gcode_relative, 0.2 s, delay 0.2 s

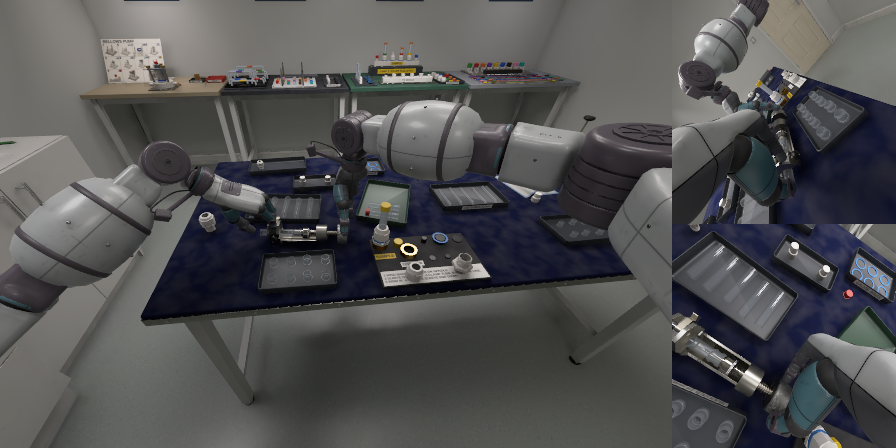R 792 -37 37, -61 0 -79, 79 -2 -61, 34, tips 23 17 154, 22 87 155, 9 55 79. L 770 183 60, 27 -13 -95, -1 99 -13, 17, tips 21 -32 153, 22 -85 155, 9 -55 93. Base. Head -1 40. Camera 254 -1 505, 76 -2 -65, -2 -100 0

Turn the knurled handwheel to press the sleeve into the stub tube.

T1 G91 G1 X-1.6 Y0.1 Z0.2 A-0.1 B-15.5 C-0.1 S40.0
T1 M100 (thumb) -0.2 -4.5 0.1
T1 M100 (index) -1.0 4.1 0.0
T2 G91 G1 X0.0 Y0.0 Z0.0 A0.0 B0.0 C0.0 S17.5
T2 M100 (index) 0.0 -1.0 -0.1
